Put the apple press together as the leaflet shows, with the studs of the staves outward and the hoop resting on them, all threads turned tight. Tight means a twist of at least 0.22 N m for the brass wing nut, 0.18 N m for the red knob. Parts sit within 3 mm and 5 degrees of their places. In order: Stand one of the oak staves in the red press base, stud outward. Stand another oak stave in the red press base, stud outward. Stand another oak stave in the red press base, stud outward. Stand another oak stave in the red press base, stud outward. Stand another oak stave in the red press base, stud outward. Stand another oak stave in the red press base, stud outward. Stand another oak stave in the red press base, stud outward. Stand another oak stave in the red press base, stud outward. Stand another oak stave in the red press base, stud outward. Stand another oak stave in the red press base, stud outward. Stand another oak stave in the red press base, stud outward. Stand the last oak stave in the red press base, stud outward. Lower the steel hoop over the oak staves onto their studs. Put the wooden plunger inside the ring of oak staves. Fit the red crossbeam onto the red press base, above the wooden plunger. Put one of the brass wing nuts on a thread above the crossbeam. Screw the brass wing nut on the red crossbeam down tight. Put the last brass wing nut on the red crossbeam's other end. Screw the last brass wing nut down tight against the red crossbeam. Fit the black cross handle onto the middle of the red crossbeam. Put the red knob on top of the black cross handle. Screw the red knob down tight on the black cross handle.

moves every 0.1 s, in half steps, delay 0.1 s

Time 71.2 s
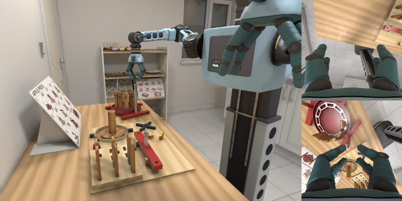C516 R476543519501600500596500474024t519480631i519520631m481520631r481480631e545482554 L546511331500600500448500586112t519566631i519434631m481434631r481566631e617481321

R496490324498474500500
R490498323498474498500
R486506324498474498500
R480512325498474500500
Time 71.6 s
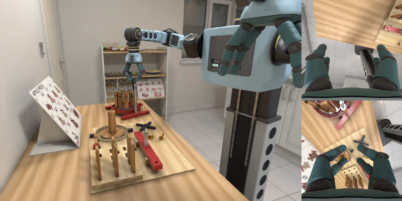C516 R475541492501600501599499487024t519480631i519520631m481520631r481480631e527488551 L546511331500600500448500586112t519566631i519434631m481434631r481566631e618481321

R476516326496472501500
R472520326496472501500
R469524329496472501500
R463528330498474502500e400564344
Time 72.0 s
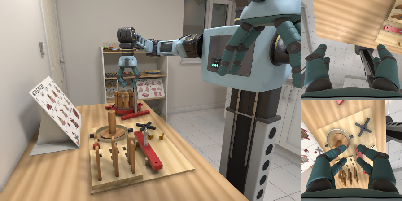C516 R470544465502600500600498502024t519480631i519520631m481520631r481480631e502504536 L546511331500600500448500586112t519566631i519434631m481434631r481566631e618481321

R459534332498474502500e418534343
R454536335501474504500e437520346
R446540338499476504500e453512343
R441542343499476504500
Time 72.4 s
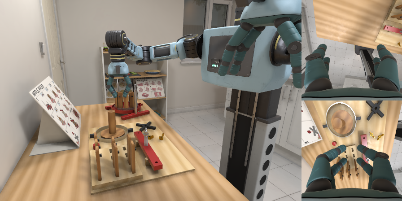C516 R463549438502600501599498516024t519480631i519520631m481520631r481480631e488513512 L546511331500600500448500586112t519566631i519434631m481434631r481566631e618481321

R437548346499478504500
R434554353499480504500
R437564370499482506500
R443568396497486507500
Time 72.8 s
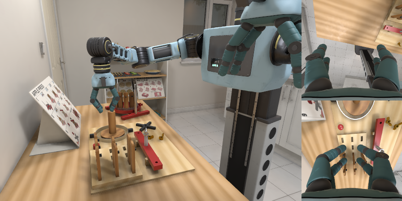C516 R453557414503600501596497528025t519480631i519520631m481520631r481480631e483514486 L546511331500600500448500586112t519566631i519434631m481434631r481566631e618481321

R459554434
R477532467
hold
hold
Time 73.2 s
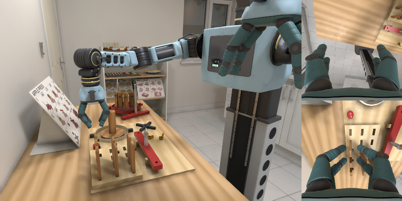C516 R447565403501600501595499532025t519480631i519520631m481520631r481480631e486514469 L546511330500600500448500586112t519566631i519434631m481434631r481566631e618481321

hold
hold
hold
R500500502
R500510502
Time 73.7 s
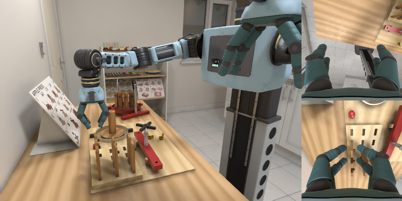C516 R447565402500600500595500532025t519480631i519520631m481520631r481480631e486514469 L546511331500600500448500586112t519566631i519434631m481434631r481566631e618481321

R500534502
R500552502
R500556502
R499546504t500506500i500495500m500494500r500505500
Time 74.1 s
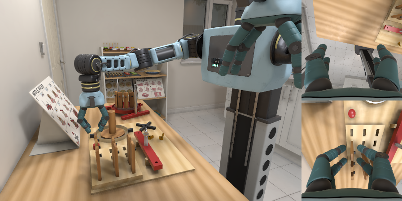C516 R447571402500600500595500532025t519480631i519520631m481520631r481480631e487515468 L546511331500600500448500586112t519566631i519434631m481434631r481566631e618481321

R501528504
Rt500506500i500495500m500494500r500505500
Rt500506500i500495500m500494500r500505500
Rt500506500i500495500m500494500r500505500
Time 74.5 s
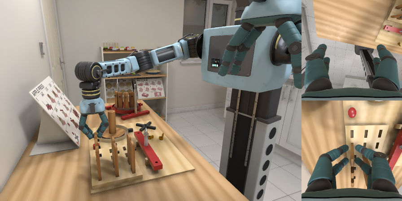C516 R446575402500600500595500532014t519486631i519516631m481514631r481485631e487518468 L546511331500600500448500586112t519566631i519434631m481434631r481566631e618481321

Rt500506500i500495500m500494500r500505500
Rt500506500i500495500m500494500r500506500
Rt500505500i500495500m500499500r500500499
Ri500495500m500500499r500500499
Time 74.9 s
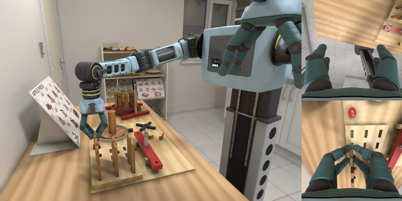C516 R446575402500600500595500532001t519493631i519510631m481511632r481488632e487518468 L546511331500600500448500586112t519566631i519434631m481434631r481566631e618481321

Ri500495500
R501498504t500505498i500493497m500489496r500511497
R501492504t500507496i500490495m500485494r500514495
R503476506t500504498i500496497m500491497r500508498
R506450509
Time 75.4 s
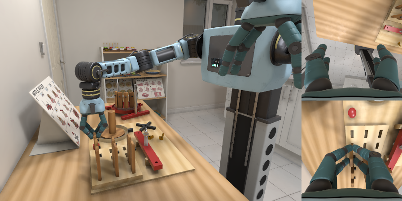C516 R446575403500600500595500532000t519495631i519507631m481510632r481488632e487518468 L546511331500600500448500586112t519566631i519434631m481434631r481566631e618481321

R517424530
R537410567t500502498i500496498
R553406605500502498500
R563406632502504498500t500502499
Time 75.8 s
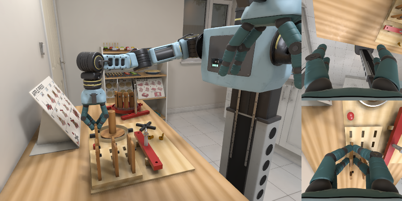C516 R448566406499600500595501532000t519496631i519508631m481510632r481488632e485515474 L546511330500600500448500586112t519566631i519434631m481434631r481566631e618481321

R566408647502506498500
R563410652502506498500e509462648
R559412655502506498500i500497498
R557416655503506495500
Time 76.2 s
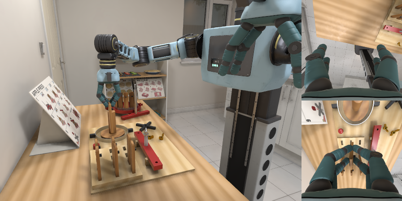C516 R458551427498600499595502530000t519495631i519508631m481510632r481488632e484512498 L546511331500600500448500586112t519566631i519434631m481434631r481566631e618481321

R553418658503506495500
R550420660503506495500
R544422661501506496500
R540424664502508498500
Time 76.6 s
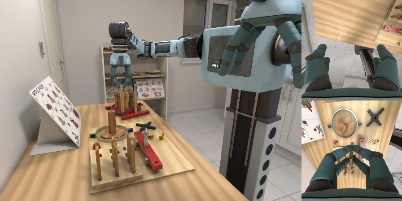C516 R466538451499600499596502527000t519495631i519509630m481510632r481488632e491506521 L546511331500600500448500586112t519566631i519434631m481434631r481566631e618481321

R538426666502508498500
R535430669504508497500
R531434669504506497500
R527438670502506498500
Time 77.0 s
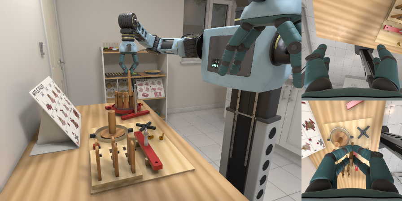C516 R471527477499600499597501523000t519495631i519509630m481510632r481488632e506498540 L546511331500600500448500586112t519566631i519434631m481434631r481566631e618481321

R523444672502508498500e632456564
R518450675e635444549
R514458678502508498500e637424531
R508468681e629410512
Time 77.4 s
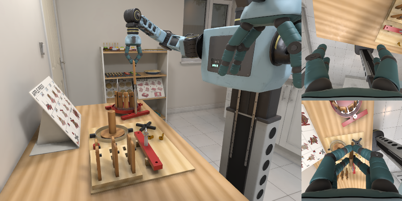C516 R474518503500600499598500519000t519495631i519509630m481510632r481488632e527492552 L546511331500600500448500586112t519566631i519434631m481434631r481566631e618481321

R503484682502506500500e612404494
R496502681502506502500e585422487
R490532670503506504500
R488572652505506503500
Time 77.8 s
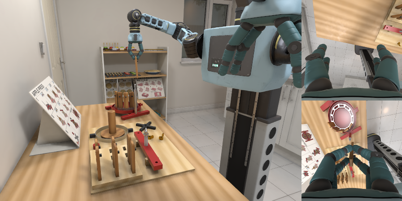C516 R475515531501600498599499516000t519495631i519509630m481510632r481488632e545478553 L546511331500600500448500586112t519566631i519434631m481434631r481566631e618481321

R489612621504506501500
R493644584
R498662549
R501672522
